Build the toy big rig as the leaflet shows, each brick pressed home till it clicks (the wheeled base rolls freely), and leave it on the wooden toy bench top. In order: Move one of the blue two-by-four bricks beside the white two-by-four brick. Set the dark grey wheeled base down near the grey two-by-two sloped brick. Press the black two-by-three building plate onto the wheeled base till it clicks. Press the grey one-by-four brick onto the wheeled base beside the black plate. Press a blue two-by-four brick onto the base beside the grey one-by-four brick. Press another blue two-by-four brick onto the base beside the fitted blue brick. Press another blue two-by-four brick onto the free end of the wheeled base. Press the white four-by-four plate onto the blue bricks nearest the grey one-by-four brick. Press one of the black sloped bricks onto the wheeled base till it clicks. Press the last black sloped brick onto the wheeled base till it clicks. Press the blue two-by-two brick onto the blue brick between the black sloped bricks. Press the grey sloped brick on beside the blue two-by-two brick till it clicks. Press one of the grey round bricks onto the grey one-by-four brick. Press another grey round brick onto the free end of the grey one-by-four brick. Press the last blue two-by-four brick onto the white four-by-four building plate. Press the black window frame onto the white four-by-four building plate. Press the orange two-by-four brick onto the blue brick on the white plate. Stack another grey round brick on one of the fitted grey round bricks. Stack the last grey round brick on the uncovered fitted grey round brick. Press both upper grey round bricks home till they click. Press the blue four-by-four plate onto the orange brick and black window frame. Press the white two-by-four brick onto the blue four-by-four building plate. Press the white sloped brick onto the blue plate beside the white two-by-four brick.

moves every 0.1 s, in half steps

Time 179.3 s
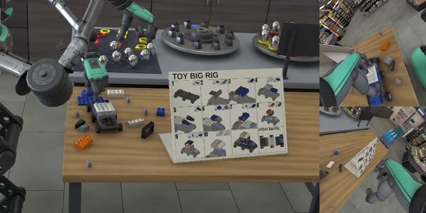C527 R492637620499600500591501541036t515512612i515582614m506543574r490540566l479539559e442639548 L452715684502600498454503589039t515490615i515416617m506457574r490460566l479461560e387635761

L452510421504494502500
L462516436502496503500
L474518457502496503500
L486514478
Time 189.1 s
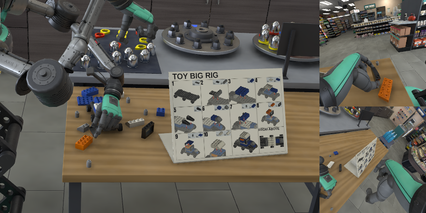C527 R492637620499600500591500541036t515512612i515582614m506543574r490540566l479539559e442639548 L463723635459583461464524590028t514483624i515426625m506455562r490457556l478458550e420657730

L517526472509486532500e518522452
L514528474509488532500
L512530478510488529500
L511528481511490527500
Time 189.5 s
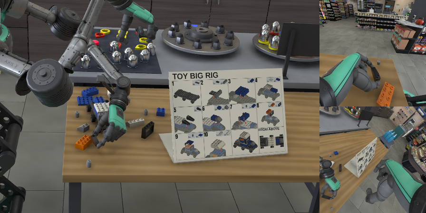C527 R492637619499600500591501541036t515512612i515582614m506543574r490540566l479539559e442639548 L465728630444574462452509587028t514483624i515426625m506455562r490457556l478458550e424661719

L508524487510492522500e507518459
L504518492506496516500
L501510497503498508500
hold
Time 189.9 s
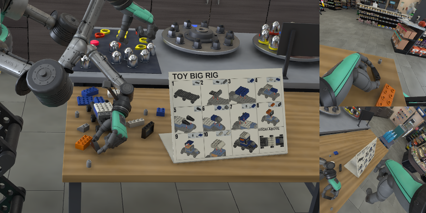C527 R492637619499600500591501541036t515512612i515582614m506543574r490540566l479539559e442639548 L466731628438569463449501586028t514483624i515426625m506455562r490457556l478458550e425664712

hold
L500510500
L500520500
L500524500
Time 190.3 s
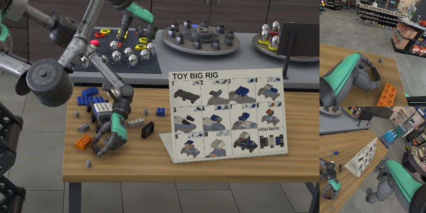C527 R492637619499600500591501541036t515512612i515582614m506543574r490540566l479539559e442639548 L466734628438569463449501586028t514483624i515426625m506455562r490457556l478458550e425665711

L500520500t501484497i502515497
Lt500495499i500505499
L498506501t499500500i500499500
L498504501t499501500i500499500
